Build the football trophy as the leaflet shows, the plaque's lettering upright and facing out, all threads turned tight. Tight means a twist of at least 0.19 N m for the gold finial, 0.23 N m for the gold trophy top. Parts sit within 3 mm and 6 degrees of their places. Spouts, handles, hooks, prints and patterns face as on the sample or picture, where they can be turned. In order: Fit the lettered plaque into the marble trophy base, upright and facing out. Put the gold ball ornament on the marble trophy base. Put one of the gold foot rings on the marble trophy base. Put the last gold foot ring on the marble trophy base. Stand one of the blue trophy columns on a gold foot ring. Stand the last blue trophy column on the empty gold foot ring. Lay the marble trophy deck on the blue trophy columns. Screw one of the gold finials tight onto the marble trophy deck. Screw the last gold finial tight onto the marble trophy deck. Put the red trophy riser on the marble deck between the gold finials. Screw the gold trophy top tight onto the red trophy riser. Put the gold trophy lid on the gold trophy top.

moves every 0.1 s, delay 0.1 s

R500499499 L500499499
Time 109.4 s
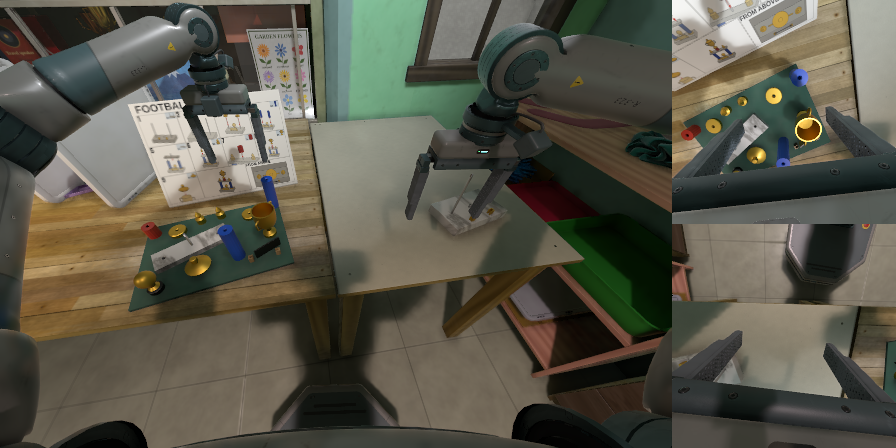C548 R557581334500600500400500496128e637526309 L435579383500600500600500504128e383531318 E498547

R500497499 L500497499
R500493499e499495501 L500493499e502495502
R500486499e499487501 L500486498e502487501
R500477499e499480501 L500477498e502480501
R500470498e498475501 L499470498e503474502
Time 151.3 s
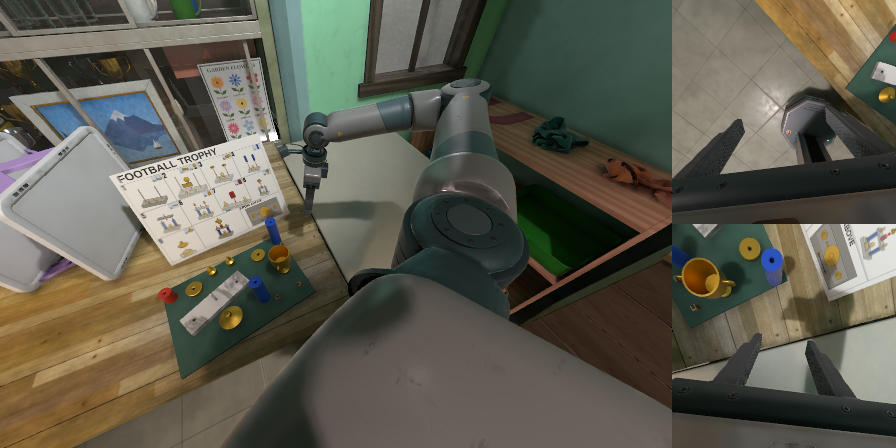C550 R474633385482598499494500600069e572550381 L377578205500600500522500598128e377533123 E445550

R426498454499483504500
R426500453499483504500
R427504454499483504500e425505511
R430513455499484504500
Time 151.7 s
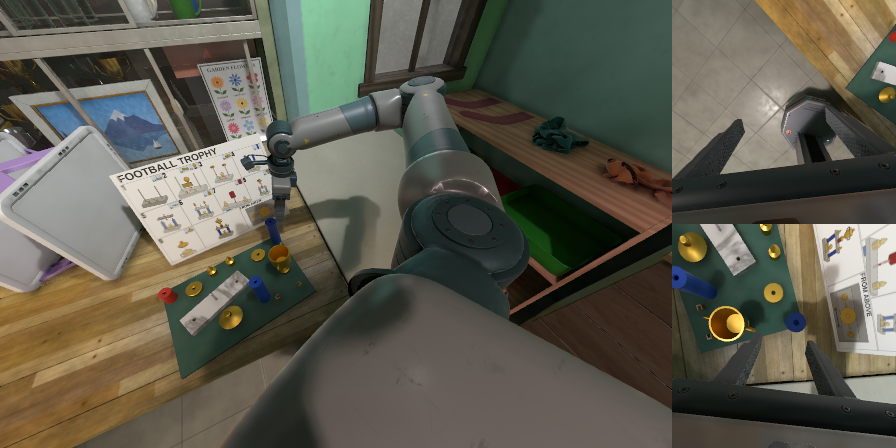C550 R454633373479598495478500598069e551550387 L377578205500600500522500598128e377533123 E445550

R441531462499486503500
R454549470499489503500
R472564481
R486570490
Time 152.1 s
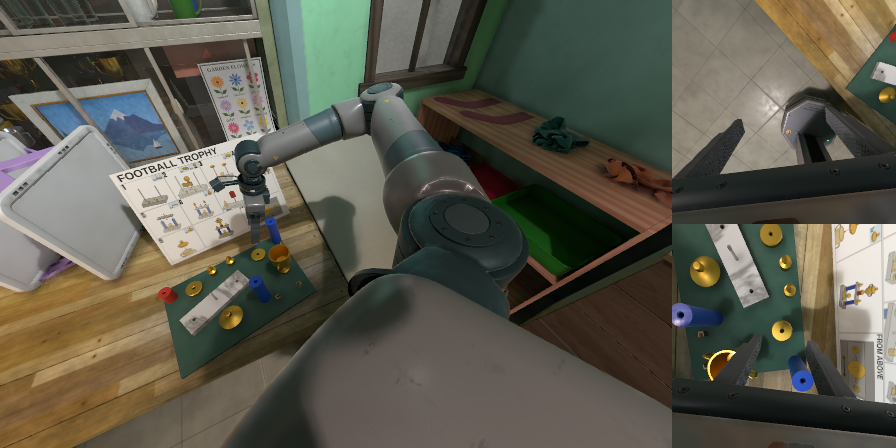C550 R433642360478597490462500592069e530554389 L377578205500600500522500598128e377533123 E445550

R496563496e484529495
R501550499
R501531500
hold
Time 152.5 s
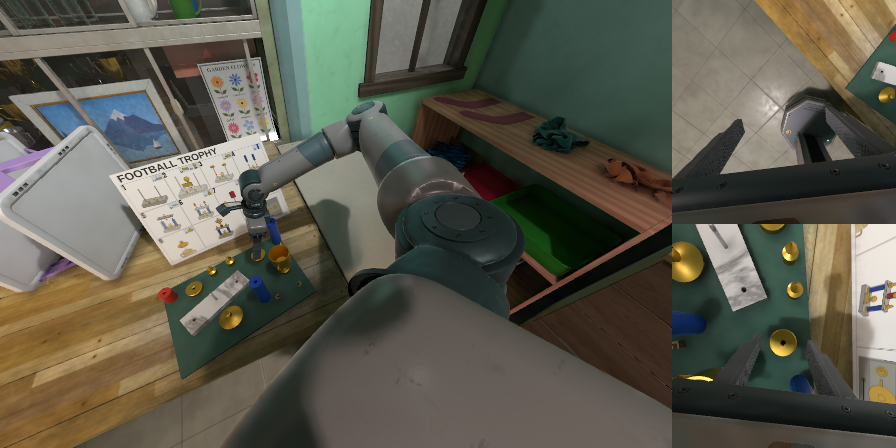C550 R430661358477597490460500592069e522564387 L377578205500600500522500598128e377533123 E445550

hold
hold
hold
hold
hold
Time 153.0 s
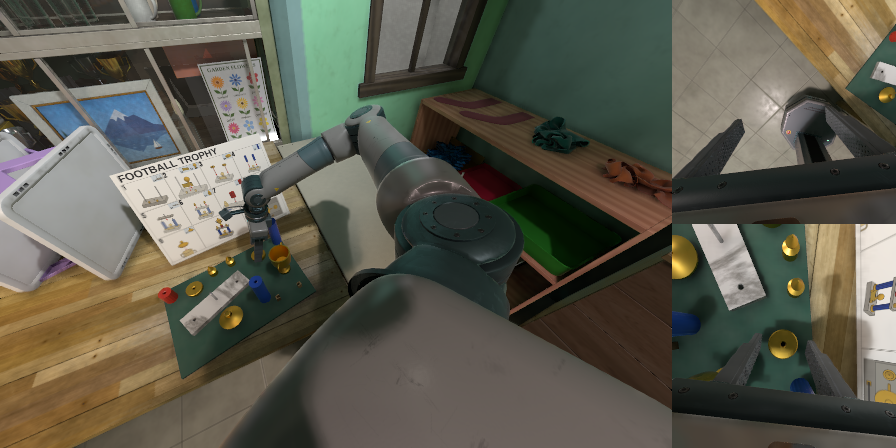C550 R430664358476597490460500592069e522566387 L377578205500600500521500598128e377533123 E445550

hold
R502499500
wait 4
R501507500
R501514499
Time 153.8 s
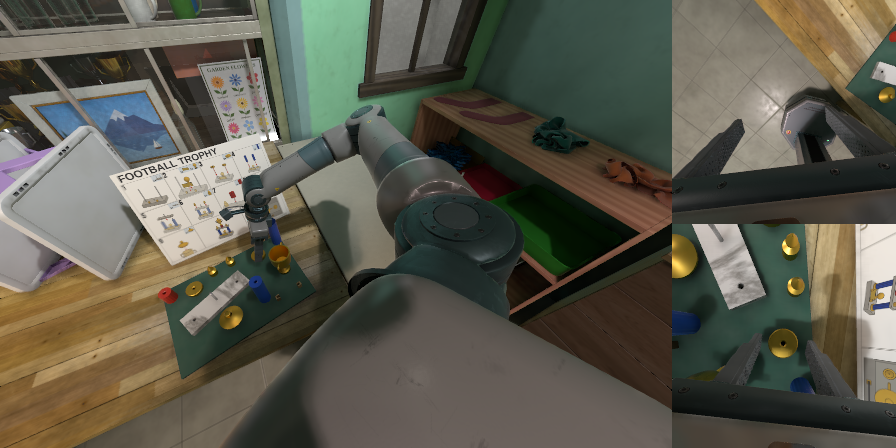C550 R430664358476597490460500592069e522566387 L377578205500600500522500598128e377533123 E445550

R501518499
R501517499
R501511499
hold
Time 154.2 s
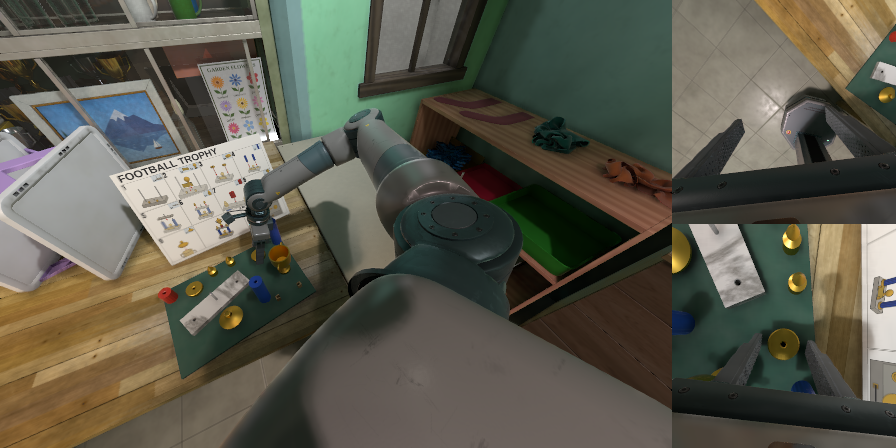C550 R430668358477597490460500592069e521568386 L377578205500600500522500598128e377533123 E445550

hold
R501500500500500500460
R501499500500500500460
R501499500500500500460
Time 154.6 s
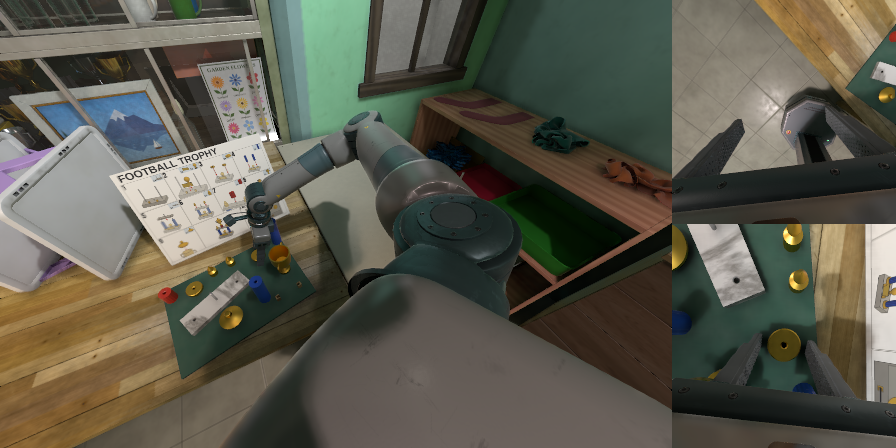C550 R431670358476597490460500592063e521569386 L377578205500600500522500598128e377533123 E445550

R501499500500500500490
R501499500500500500490
R501499500500500500490
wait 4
R501487499
R500473499
